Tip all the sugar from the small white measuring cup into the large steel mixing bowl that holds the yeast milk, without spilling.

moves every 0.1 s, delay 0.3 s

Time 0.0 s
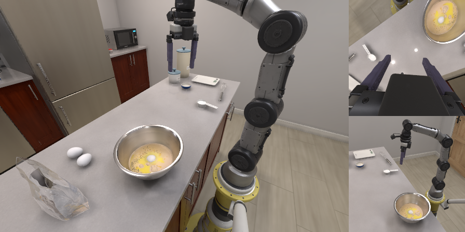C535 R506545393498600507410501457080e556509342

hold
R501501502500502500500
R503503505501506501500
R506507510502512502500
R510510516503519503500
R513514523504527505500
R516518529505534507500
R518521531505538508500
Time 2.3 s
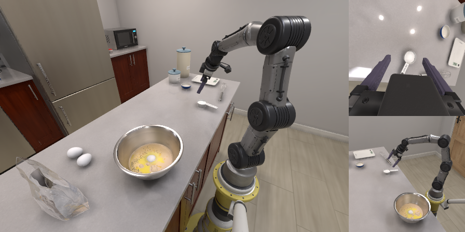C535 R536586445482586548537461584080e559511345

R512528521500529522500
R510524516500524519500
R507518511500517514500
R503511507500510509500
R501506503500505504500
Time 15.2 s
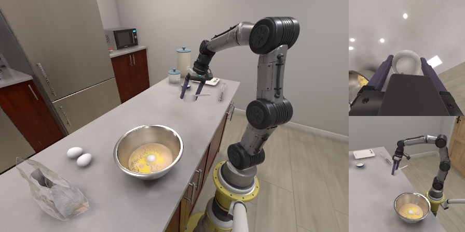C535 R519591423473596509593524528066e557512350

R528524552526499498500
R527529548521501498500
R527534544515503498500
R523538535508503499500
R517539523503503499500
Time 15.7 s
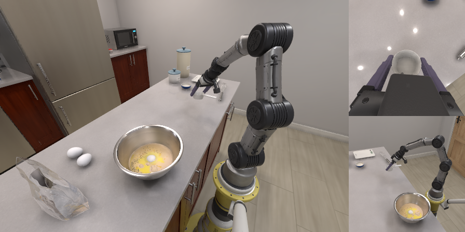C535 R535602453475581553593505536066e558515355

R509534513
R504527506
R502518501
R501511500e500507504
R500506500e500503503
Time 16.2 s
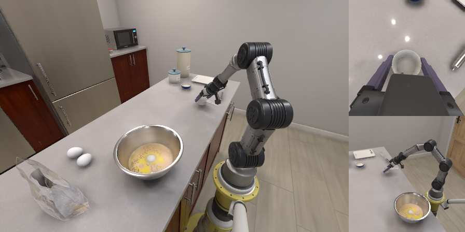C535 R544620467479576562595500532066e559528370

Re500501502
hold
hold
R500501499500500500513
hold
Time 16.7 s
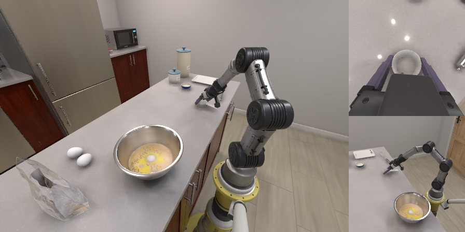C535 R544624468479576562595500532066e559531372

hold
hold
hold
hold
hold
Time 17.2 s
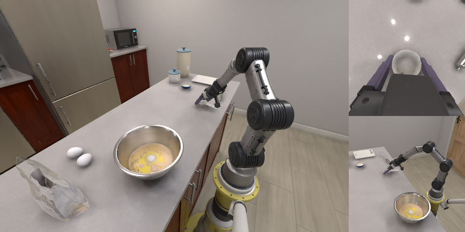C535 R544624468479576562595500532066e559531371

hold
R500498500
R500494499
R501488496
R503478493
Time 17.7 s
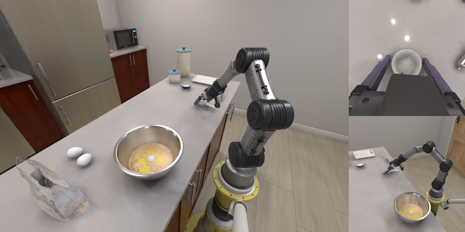C535 R544624467479576562595500532079e559531372

R504467491
R504460490
R503457490
R503460492
R503468494
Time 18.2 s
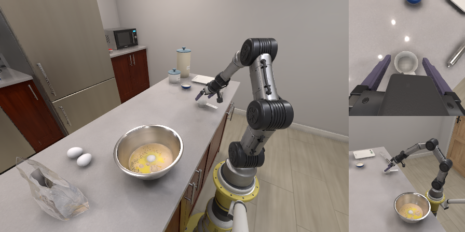C535 R545612464479576562595500532079e560524367

R502478496
R501486498
hold
hold
hold
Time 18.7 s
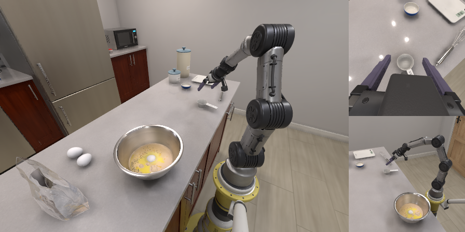C535 R547595460479576562595500532079e560516357

hold
hold
hold
hold
hold
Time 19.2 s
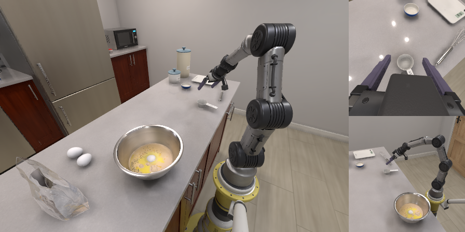C535 R547594460479576562595500532079e560515356

hold
hold
hold
hold
hold
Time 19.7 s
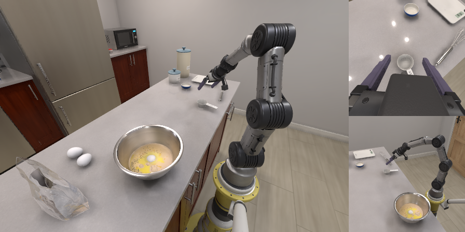C535 R547594460479576562595500532079e560515356

hold
hold
hold
hold
hold
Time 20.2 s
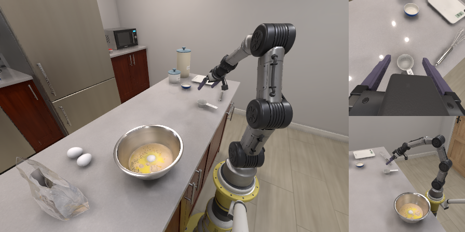C535 R547594460479576562595500532079e560515356

done
